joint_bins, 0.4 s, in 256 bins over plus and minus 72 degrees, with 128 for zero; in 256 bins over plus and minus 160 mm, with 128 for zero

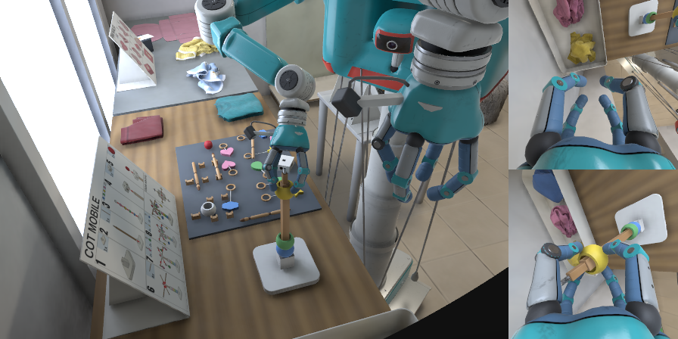R joints 75 34 -86 104 -141 59 117, 496 -19 264, 54 31 -78, -83 34 -44, 42, tips 0 -29 123, 27 0 122, 0 26 123, -28 0 123. L joints 96 39 -70 43 -86 103 -65, 604 256 495, 0 0 -100, 0 -100 0, 30, tips 0 22 123, 22 0 123, 0 -22 123, -22 0 123. Torso joints 635. Base. Camera 946 348 771, -55 -56 -62, -68 73 -6

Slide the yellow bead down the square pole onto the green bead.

130 122 124 116 143 125 119 55 128 128 128 128 128 128 127 129 128 128 128 128 128 128 128 129 128 128 129 61 128 128 128 128 128 128 128 128 128 128 128 128 129 128 128 128
